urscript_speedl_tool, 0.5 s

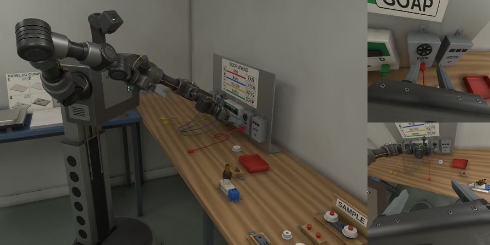R -133 359 1336, 53 61 59, 72 5 -69, 110. L 276 613 1661, 88 47 4, 4 1 -100, 42. Base. Camera 1568, -1 35 94, 100 2 0

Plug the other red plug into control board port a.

speedl(in_tool([0.000, 0.000, 0.000, 0.00, 0.00, 0.00]), a=5) # right
rq_move(0) # right
speedl(in_tool([-0.012, 0.007, -0.009, -0.27, 0.05, 0.18]), a=5) # left
rq_move(158) # left
set_base([0.000, 0.000, 0.000])
